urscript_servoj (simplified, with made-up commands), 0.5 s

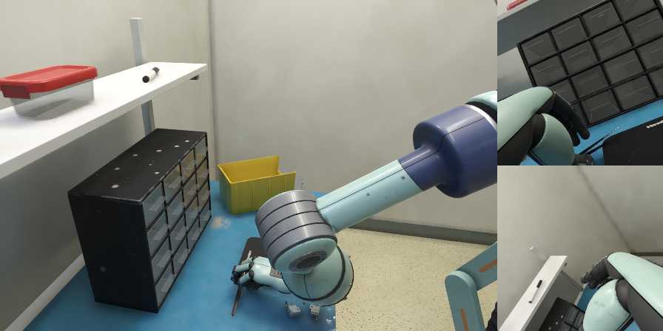R joints 117 22 -58 120 -107 90 -24, 399 84 702, 25 89 -39, 90 -36 -24, 96, tips 15 -12 123, 21 106 124, 4 106 125, -13 107 122. L joints 46 57 -114 102 -25 -98 154, 438 437 30, 58 34 -74, -45 -62 -64, 19, tips 15 -30 124, 24 -64 125, 6 -64 125, -10 -41 66. Torso joints 483. Camera -94 768 638, 76 -49 -43, -54 -84 0
right: servoj([2.0354, 0.3796, -1.0195, 2.1007, -1.8719, 1.5639, -0.4213])
right: rq_move(0)
right: set_thumb([0.015, -0.012, 0.123])
right: set_index([0.021, 0.106, 0.124])
right: set_middle([0.004, 0.106, 0.125])
right: set_ring([-0.013, 0.107, 0.122])
left: servoj([0.8005, 0.9930, -1.9830, 1.7730, -0.4424, -1.7113, 2.6884])
left: rq_move(205)
left: set_thumb([0.015, -0.030, 0.124])
left: set_index([0.024, -0.064, 0.125])
left: set_middle([0.006, -0.064, 0.125])
left: set_ring([-0.010, -0.041, 0.066])
set_torso([0.483])

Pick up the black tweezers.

left: servoj([0.7949, 0.9793, -1.9756, 1.7338, -0.4367, -1.6870, 2.6968])
left: rq_move(210)
left: set_thumb([0.015, -0.031, 0.124])
left: set_index([0.024, -0.062, 0.125])
left: set_middle([0.006, -0.062, 0.125])
